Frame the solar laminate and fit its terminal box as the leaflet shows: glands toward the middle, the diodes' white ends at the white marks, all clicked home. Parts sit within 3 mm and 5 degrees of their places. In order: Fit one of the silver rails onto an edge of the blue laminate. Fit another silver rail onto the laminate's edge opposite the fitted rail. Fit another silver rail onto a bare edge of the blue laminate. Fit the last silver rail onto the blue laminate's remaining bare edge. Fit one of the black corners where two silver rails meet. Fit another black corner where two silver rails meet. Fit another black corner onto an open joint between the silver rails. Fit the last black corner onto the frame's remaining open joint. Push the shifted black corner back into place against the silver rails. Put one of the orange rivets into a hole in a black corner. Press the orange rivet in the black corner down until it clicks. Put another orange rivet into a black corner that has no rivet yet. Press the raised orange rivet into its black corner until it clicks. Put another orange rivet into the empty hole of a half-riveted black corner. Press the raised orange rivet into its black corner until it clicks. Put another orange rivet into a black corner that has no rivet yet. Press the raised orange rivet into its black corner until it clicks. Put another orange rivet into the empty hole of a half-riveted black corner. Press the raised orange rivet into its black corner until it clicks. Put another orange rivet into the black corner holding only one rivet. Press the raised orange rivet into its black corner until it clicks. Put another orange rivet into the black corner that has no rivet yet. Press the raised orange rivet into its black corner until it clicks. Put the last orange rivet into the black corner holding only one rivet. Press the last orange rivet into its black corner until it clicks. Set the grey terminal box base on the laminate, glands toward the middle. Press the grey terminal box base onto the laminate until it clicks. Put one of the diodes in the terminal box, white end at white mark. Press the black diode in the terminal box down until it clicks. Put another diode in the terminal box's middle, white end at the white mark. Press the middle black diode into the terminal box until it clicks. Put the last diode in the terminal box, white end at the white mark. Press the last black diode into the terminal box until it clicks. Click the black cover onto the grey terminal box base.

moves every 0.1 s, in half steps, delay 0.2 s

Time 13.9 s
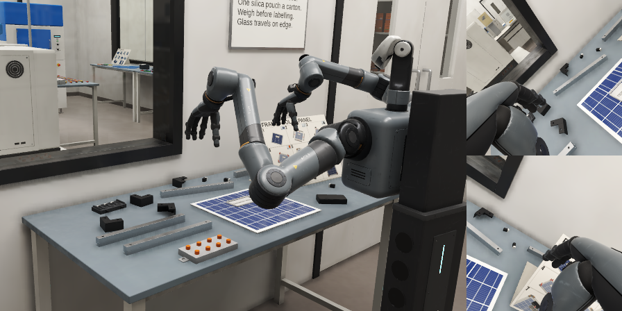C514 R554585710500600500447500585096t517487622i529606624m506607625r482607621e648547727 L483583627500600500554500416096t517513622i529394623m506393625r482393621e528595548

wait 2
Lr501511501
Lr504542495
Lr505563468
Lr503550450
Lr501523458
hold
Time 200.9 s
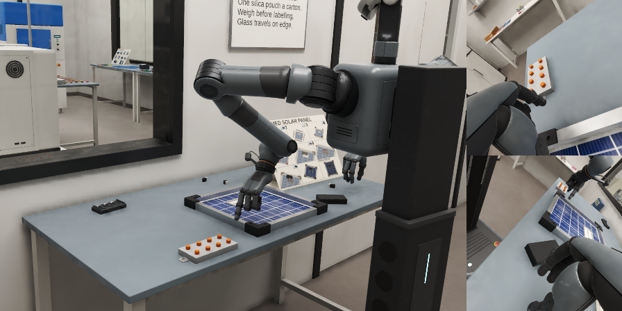C514 R629638722500600500423500436039t517519624i526575625m506574625r487540566e692528704 L519641622500600500552500585070t517512622i529395624m506456578r487460566e487534598

L488492503500498500500t500493501i499508501m500500499
L478488504500492500500t500489501i499511501
L467492507500476500500t500487501i499512500
L457500508500458500500i499511494
L451506509500444500500i499512488e499490486
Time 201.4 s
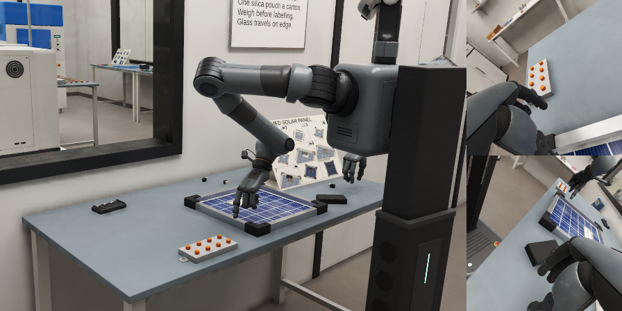C514 R629638722500600500423500436039t517519624i526575625m506574625r487540566e692528704 L516639623500600500548500588058t517505623i528405625m506456575r487460566e487532596

L450508505500434500500i499511485
L457508490500430500500t500499496i500510490
L465508471500428500500t500494491i499509496
L476504462500428500500t500488484i500503499
L484502457500426500500t500490487i500503500
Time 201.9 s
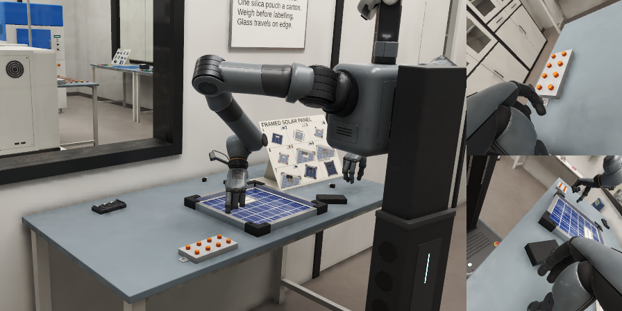C514 R629638722500600500423500436039t517519624i526575625m506574625r487540566e692528704 L503641623500600500493500600039t517496623i527425609m506456575r487460566e486531590

L488502457500428500500t500491492
L489504455500428500500t500502502i500503499e506482441
L491502455500428498500t500497499i500505498m500500498r500500498e509480445
L491502455500428498500t500496499i500499500m500500499r500500501
L491504451500428500500t500497497i500499500r500501500
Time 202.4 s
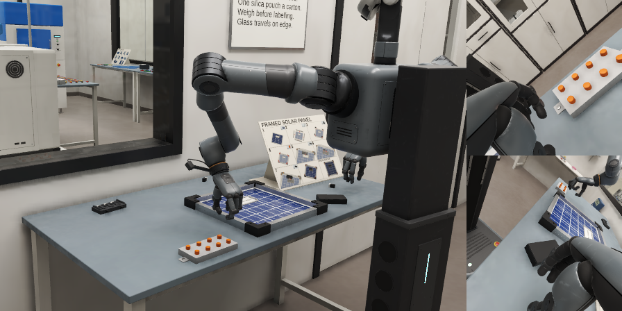C514 R629638722500600500423500436039t517519624i526575625m506574625r487540566e692528704 L499642611499600500431500572025t517484610i526430609m506456575r487460566e487528575

L491504449500430500500t500497499i500498501m500500501r500500501
L491508451500436500500
L492514459500446500500
L493520471500464500500
L496524484500478500500
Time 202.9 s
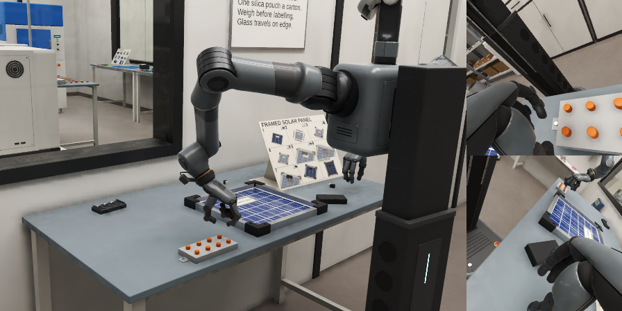C514 R629638722500600500423500436039t517519624i526575625m506574625r487540566e692528704 L497643598500600500401500517020t518479608i526429609m506456575r487460567e491524559

L499516494
hold
L500500500
hold
hold
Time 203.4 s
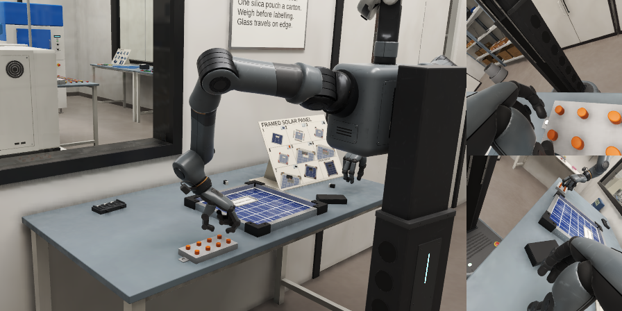C514 R629638722501600500423500436039t517519624i526575625m506574625r487540566e692528704 L496647595500600500400500502019t518478608i526429609m506456575r487460567e492525556

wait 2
L500506502t500495500i500505500
L500512502
L500518502i500505500
L500522500502498500500i500505500
L500518500t500499500i500505500
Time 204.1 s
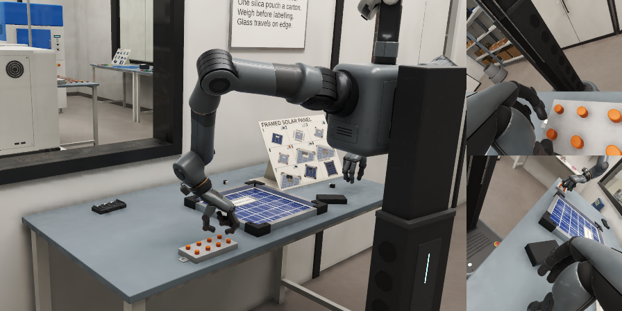C514 R629638722500600500423500436039t517519624i526575625m506574625r487540566e692528704 L496648595500600500400500503014t518475608i526433609m506456575r487460567e491526557

L502512500t500498500i500505500
Lt500497500i500505500
Lt500496500i500505500
Li500505500
Lt500497500i500505500
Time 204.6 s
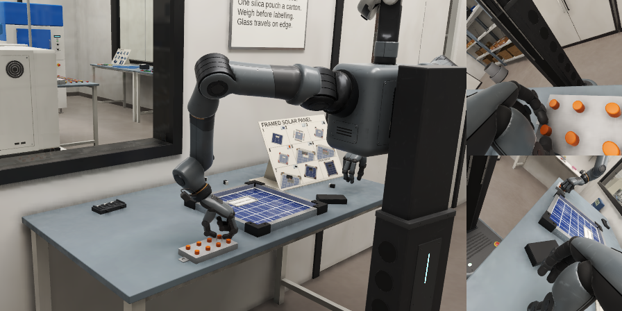C514 R629638722500600500423500436039t517519624i526575625m506574625r487540566e692528704 L497652595500600500400500502007t518472608i525440609m506456575r487460567e490528559

Lt500500499i500501499
Lt500498498i500503497m500500498r500500498
Lt501495497i500504496m500500497r500500497
Lm500500497r500500497
Lt501494498i500506498m500500497r500500497
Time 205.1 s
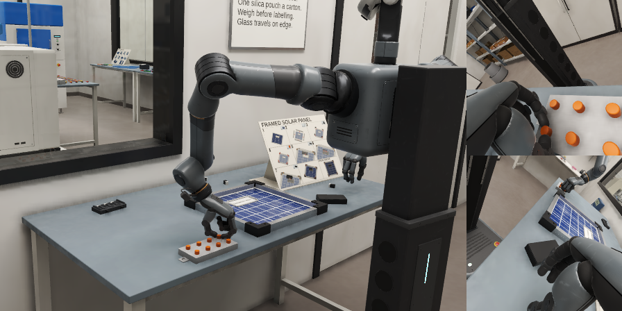C514 R629638722500600500423500436039t517519624i526575625m506574625r487540566e692528704 L497652595500600500400500502004t517470607i525444609m506456574r487460566e490528559

Lm500500497r500500497
Lm500500497r500500497
L498494500m500500497r500500497
L498486500
L498480500m500500497r500499497
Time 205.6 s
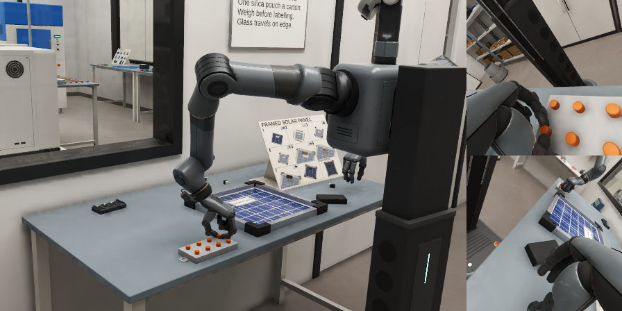C514 R629638722500600500423500436039t517519624i526575625m506574625r487540566e692528704 L497652595500600500400500502002t517469607i525445609m506456569r487460561e490528559

L500476502
L507474509500496500500m500500497
L518474518500490498500m500499498r500499499
L536480537500480498500
L552484553500468500500
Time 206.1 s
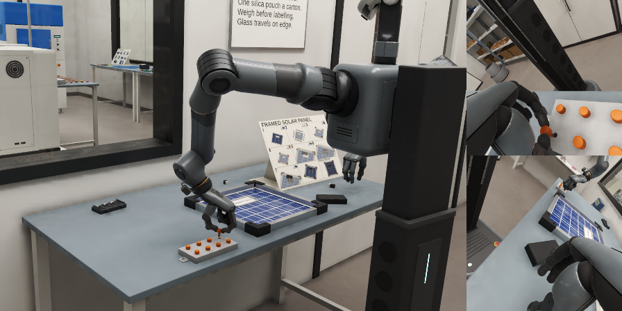C514 R629638722500600500423500436039t517519624i526575625m506574625r487540566e692528704 L497647596500600501400500501002t517469607i525445609m506456565r487459557e492525556

L563486564500458500500e500490504
L567486570500452500500
L563490568500456500500
L556496557500464498500
L542504542502476498500
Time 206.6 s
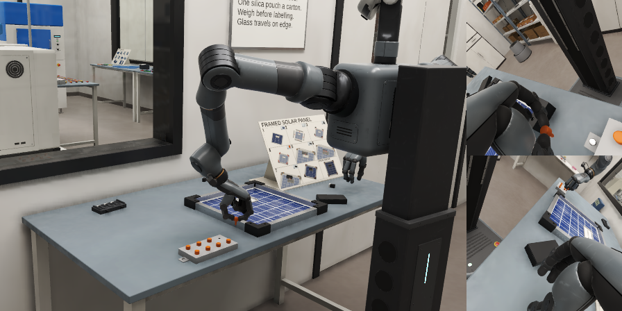C514 R629638722500600500423500436039t517519624i526575625m506574625r487540566e692527704 L511642611499600500405499470003t517469607i525445609m506455564r487458557e493523556

L527510525502488500500
L513508513
hold
hold
hold
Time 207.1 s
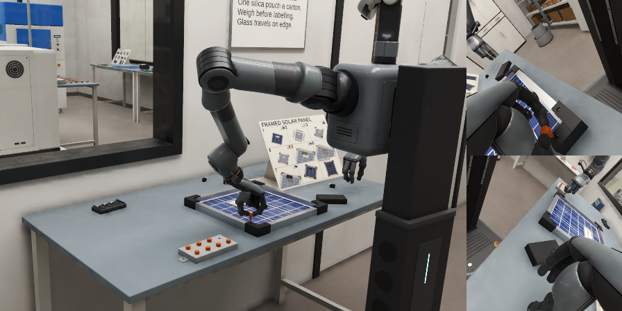C514 R629638722501600500423500436039t517519624i526575625m506574625r487540566e692527704 L520643621500600500412500452003t517469607i525445609m506455564r487458557e491524559

L500502498
L502506498
L502508498
L500508498500500502500
L500510498
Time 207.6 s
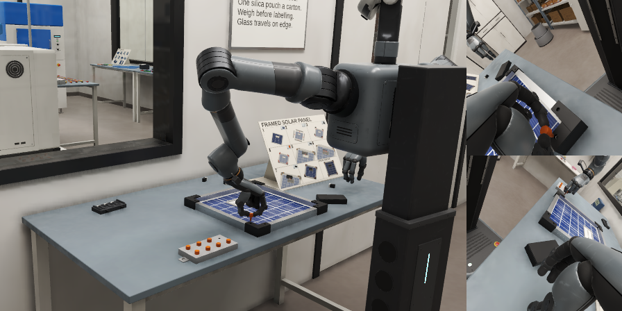C514 R629638722500600500423500436039t517519624i526575625m506574625r487540566e692527704 L520644621500600500412500452003t517469607i525445609m506455564r487458557e491525560

L500508500
L498508500
L498508500
L500510500
L500510500
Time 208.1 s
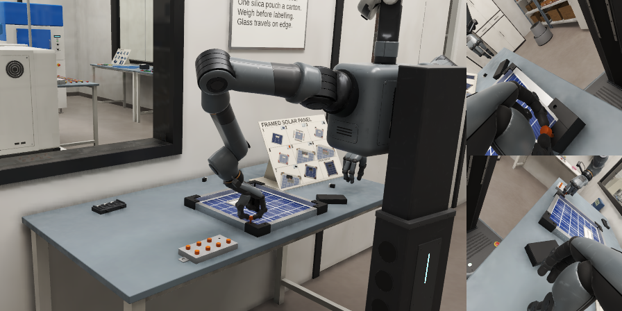C514 R629638722500600500423500436039t517519624i526575625m506574625r487540566e692527704 L520646620499600500412499452003t517469607i525445609m506455564r487458557e490526561

L500508500
Lt502495499i500506496r500499500
hold
hold
Lt501497499i500503498
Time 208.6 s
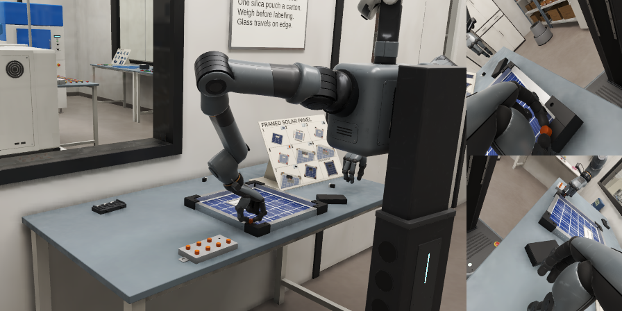C514 R629638722500600500423500436039t517519624i526575625m506574625r487540566e692527704 L520648620499600500412499452003t517469607i525445609m506455564r486458557e490527562

L500502500t500500499i500500501r500501500
L500500500t500501499i500499500
Lt500502500i500498500
L500496500t500502500i500498499
L500496500t500503500i500497500
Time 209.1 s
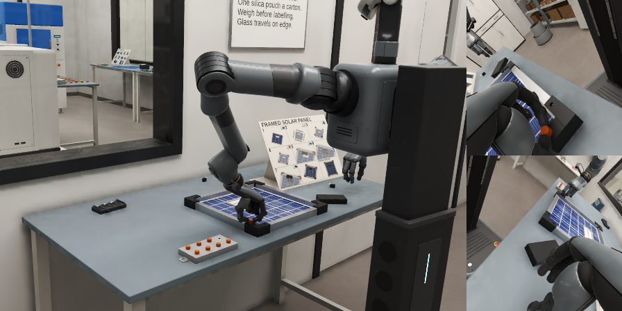C514 R629638722500600500423500436039t517519624i526575625m506574625r487540566e692527704 L520649620499600500412499452004t517470607i525444610m506455564r486458557e490527562

L500490500t500507500i501490500m500501504r500501504
L502482500t500509501i501487500m500500506r500502506
L510484503t500505501i501490500m500500506r500502506
L521490508500500498500m500500506r500501505
L523496510t500499500m500501505r500500504e496498517
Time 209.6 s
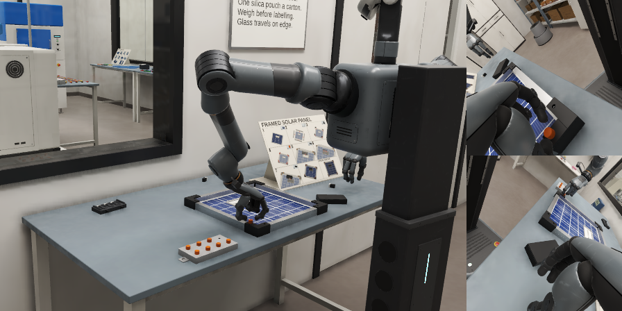C514 R629638722501600500423500436039t517519624i526575625m506574625r487540566e692527704 L520646620499600500412499452017t517478607i526434609m506456567r487459560e490526561

L521502508e495498515
L513510505m500500502
L504518502
L498522498
L498526498
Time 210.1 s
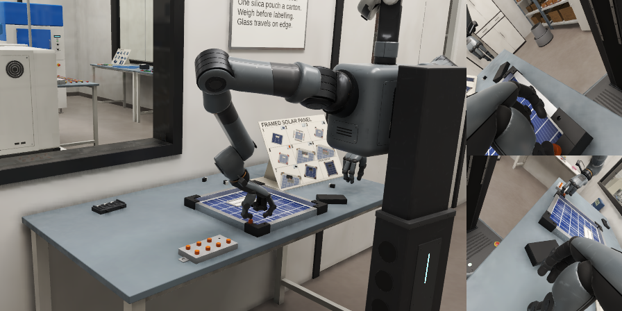C514 R629638722501600500423500436039t517519624i526575625m506574625r487540566e692528704 L525646622500600500412500452020t517479608i526429609m506456574r487460566e490526563

L500524500
hold
hold
Lt499502504
L504516498t499503505
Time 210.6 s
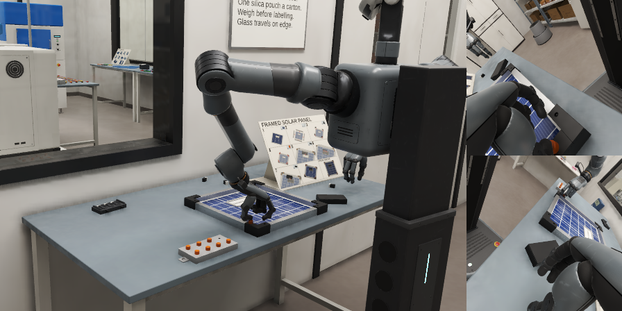C514 R629638722500600500423500436039t517519624i526575625m506574625r487540566e692528704 L524648622498600500412498452018t518477604i526429609m506456575r487460566e489527565

L504498498t498503505
L506480497t498504506
L504474500t499504505
L502476496t500501500
L495484486500504498500t501498498
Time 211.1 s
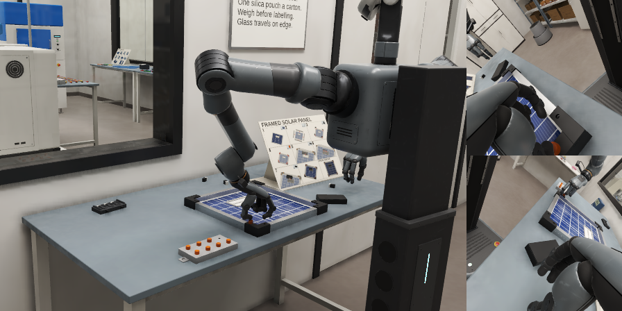C514 R629638722501600500423500436039t517519624i526575625m506574625r487540566e692528703 L525646622499600500412499452021t517479609i526429609m506456575r487460566e490526563

L483492474500510500500t501498497
R500500500 L472498459500522500500
L464502445500534500500
L459506434500546500500
L455510430500554500500
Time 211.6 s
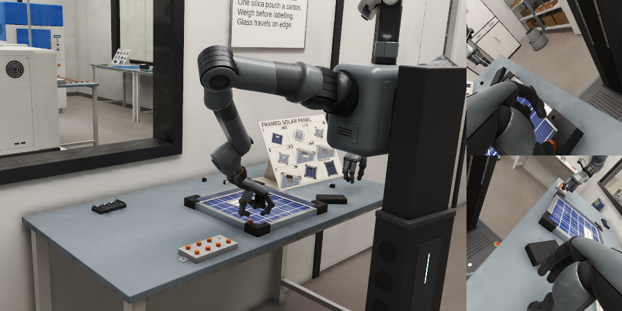C514 R629638722500600500423500436039t517519624i526575625m506574625r487540566e692528703 L522642617500600500408500460020t517479608i526429609m506456575r487460566e492523557

L453514428498558500500e497500508
L453514428498556502500
L457510434498550502500
L464510439498540500500
L471510455498526500500
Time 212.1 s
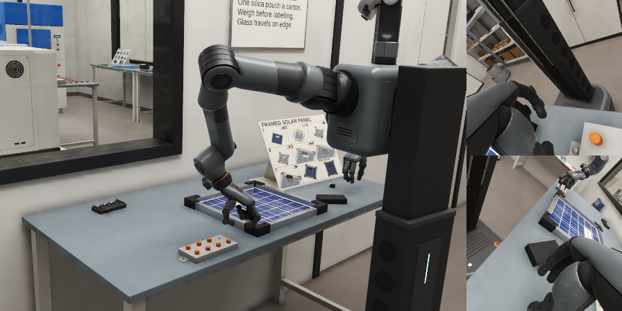C514 R629638722500600500423500436039t517519624i526575625m506574625r487540566e692528703 L510645598500600501400500507020t517479608i526429609m506456575r487460566e493523555

L481512470498514502500
L491508487
hold
L500500500500500500500
hold
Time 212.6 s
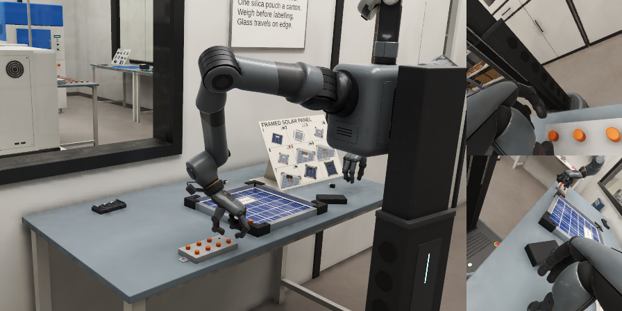C514 R629638722501600500423500436039t517519624i526575625m506574625r487540566e692528703 L504647588500600500404500528020t517479608i526429609m506456575r487460566e493524554

hold
L500506500t500498500i500503500
L498512502t500496500i500505500
L500518502t500496500i500505500
L500522500t500497500i500505500
L500518498t500498500i500505500
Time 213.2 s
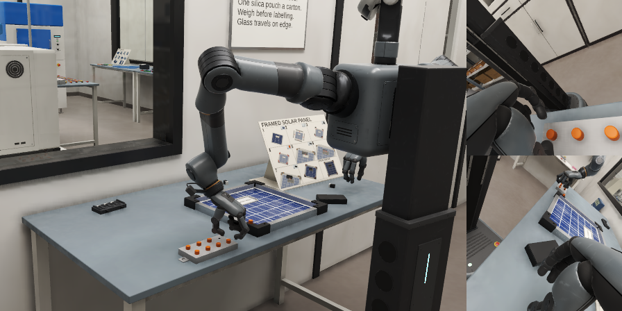C514 R629638722500600500423500436039t517519624i526575625m506574625r487540566e692528703 L504648588500600500404500528017t517477608i526431609m506456575r487460566e493524555

L500512500t500498500i500505500
Lt500497500i500505500
Lt500497500i500505500
L500500500t500496500i500505500
Lt500496500i500505500
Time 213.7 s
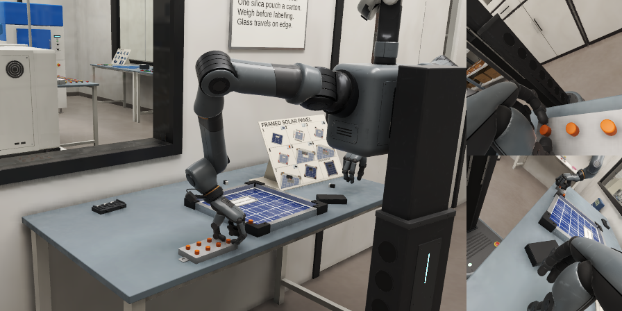C514 R629638722500600500423500436039t517519624i526575625m506574625r487540566e692528703 L504652588500600500404500528009t518473608i525439609m506456575r487460566e491527558

Li500505500
Lt500500499i500501499
Lt501498498i500503497m500500498r500500499
Lt501495497i500505496m500500497r500500497
Lm500500497
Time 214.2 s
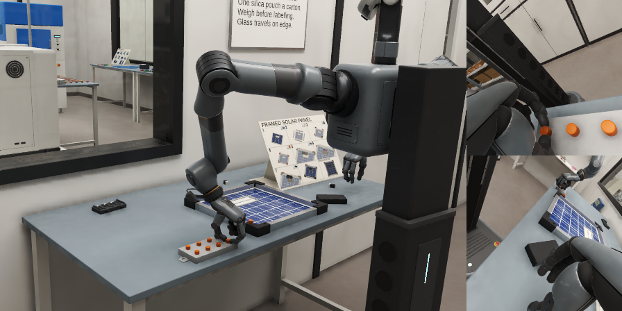C514 R629638722500600500423500436039t517519624i526575625m506574625r487540566e692528703 L504652588500600500404500528004t517470608i525444609m506456575r487460566e491527558

Lt500494498i499506497m500500497r500500497
Lm500500497r500500497
L500494500m500500497
L498486500m500500497r500500497
L498478500
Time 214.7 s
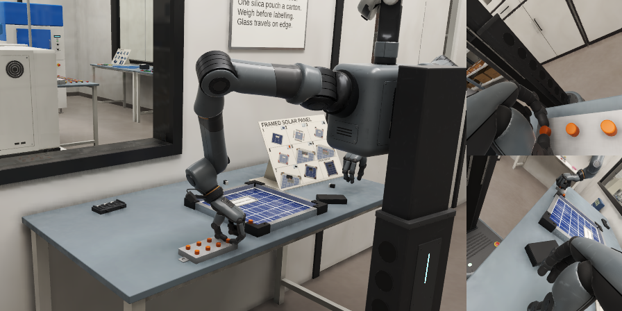C514 R629638722500600500423500436039t517519624i526575625m506574625r487540566e692528703 L504652588500600500404500528002t517469607i525444609m506456570r487460562e491527558

L498476504m500500497r500499497
L494476517500496500500
L487478533500490500500t502495499m500500497r500499498
L478484559500478500500
L470490579500470500500
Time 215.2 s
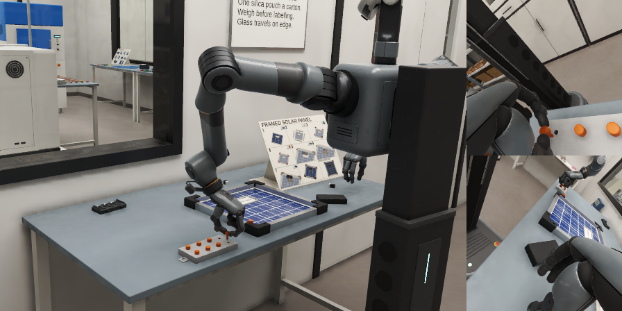C514 R629638722500600500423500436039t517519624i526575625m506574625r487540566e692528703 L503646590499600500403499526002t516469607i525444609m506456565r487459558e493524555

L461492596500460500500m500499499r500499499e481510550
L458494605500452500500
L458494607500448500500
L460494604500444500500
L460494602502444500500
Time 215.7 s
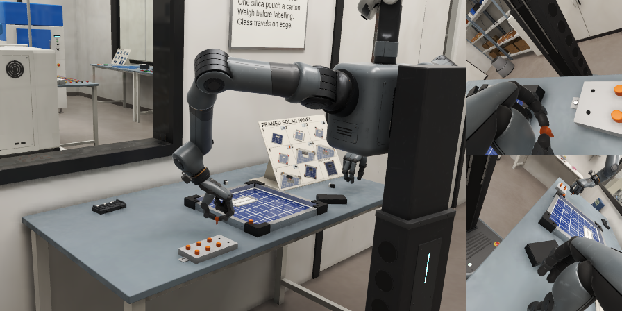C514 R629638722501600500423500436039t517519624i526575625m506574625r487540566e692527704 L493644614499600499400499491003t517469607i525444609m506455563r486458556e489526565

L460494602502444500500e492510543
L460496602502444500500e494514539
L458496605500446502500e495522533
L458498607500448502500e497532528
L458498605502450502500e497530534
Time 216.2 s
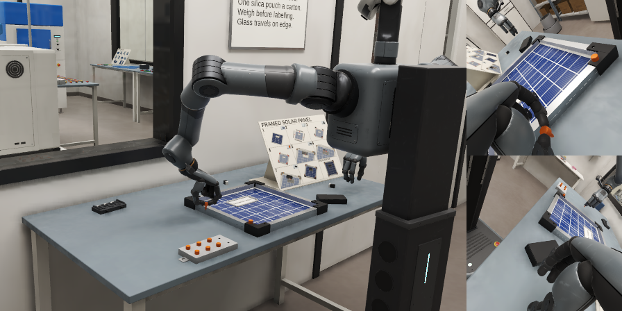C514 R629638722501600500423500436039t517519624i526575625m506574625r487540566e692527704 L482642642500600499418499443003t517469607i525444609m506455563r486458556e487530576

L461500594502458500500e500530538
L466502582502468502500e501522546
L476508559500480502500e502516542
L484508540500488502500e503518528
L494506519e501512514
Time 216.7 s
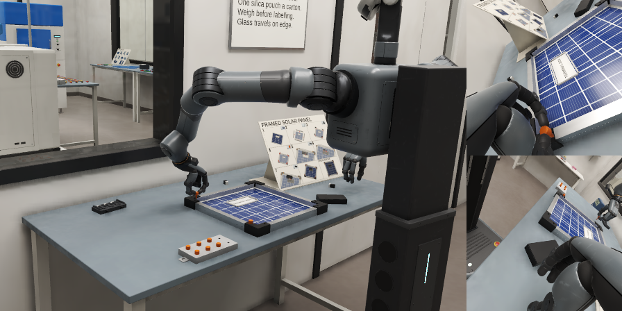C514 R629638722501600500423500436039t517519624i526575625m506574625r487540566e692528703 L472643667500600499445499416003t517469607i525444609m506455563r486458556e486538587

L498504502
hold
hold
hold
L502504498
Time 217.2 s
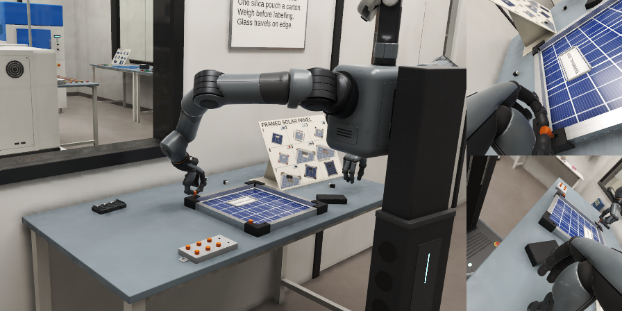C514 R629638722501600500423500436039t517519624i526575625m506574625r487540566e692528703 L471643671499600499448499414003t517469607i525444609m506455563r486458556e486540591

L504506498502500500500
L502508498
L500508498
L500508500
L500508502
L500508502
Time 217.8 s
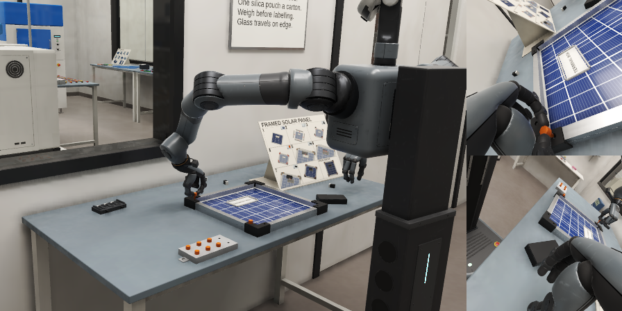C514 R629638722501600500423500436039t517519624i526575625m506574625r487540566e692528703 L471645670499600500448500414003t517469607i525444609m506455563r486458556e486541590

L500508500
L500508500
L500508500
L500506500
hold
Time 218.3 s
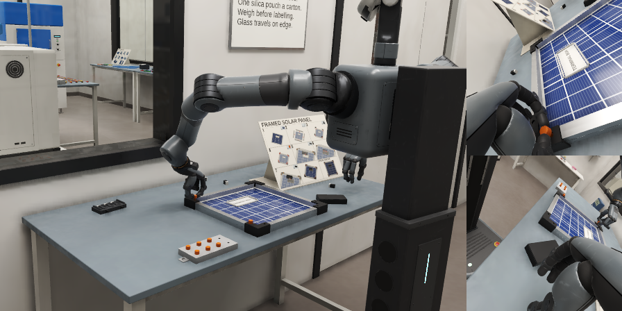C514 R629638722500600500423500436039t517519624i526575625m506574625r487540566e692528703 L471647671499600500448500414003t517469607i525444609m506455563r486458556e487543591

hold
hold
Lt501497499i500503498
L500502500t500499500i500501500
L500500500t500501500i500499500
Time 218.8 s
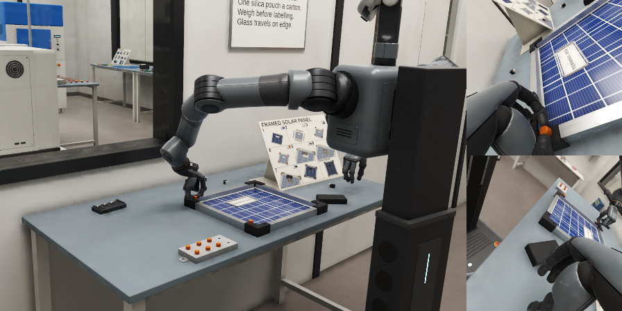C514 R629638722500600500423500436039t517519624i526575625m506574625r487540566e692528703 L471648671499600500448500414003t517469607i525444609m506455563r486458556e487544591

Lt500502500i500498500
L500496500t500503500i500498500
L500496500t500503500i500497500
L500488500t500507500i501490500m500501504r500501504
L502482500t500508500i501488500m500502507r500502506
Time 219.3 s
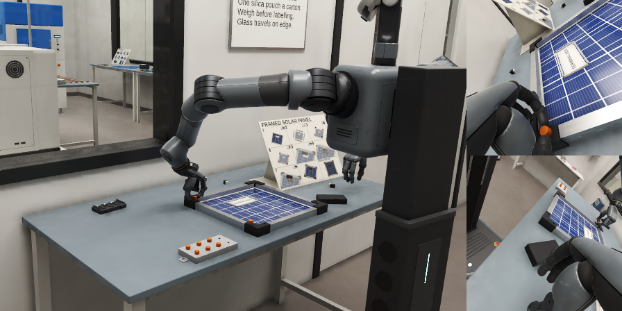C514 R629638722501600500423500436039t517519624i526575625m506574625r487540566e692528703 L471648671499600500448500414006t517471607i525442609m506455563r486458556e487543591

L507484507t501505500m500502507r500502507
L514490517m500500506r500501506
L516496521i500498500m500499505r500500504
L514502517
L509510509r500500501e502504518
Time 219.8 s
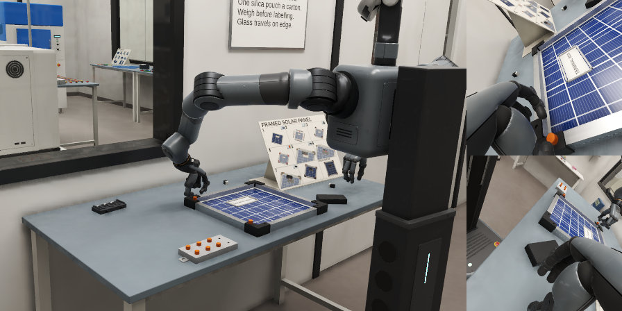C514 R629638722501600500423500436039t517519624i526575625m506574625r487540566e692528703 L472645673499600500448500414020t517479607i526430609m506457571r487460564e487541591

L502518502r500500501
L498522500
L498524498
L500524498500502498500t499500502
Lt498500502
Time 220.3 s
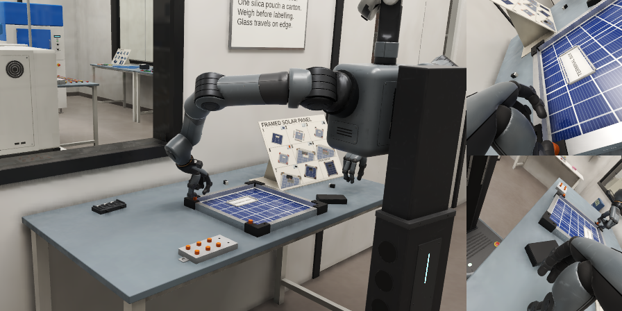C514 R629638722500600500423500436039t517519624i526575625m506574625r487540566e692528703 L474647675499600500448500414020t519478606i526429609m506456574r487460566e487542594

Lt498501503
hold
L502516500t497502504
L502500500
L502482500t497503505
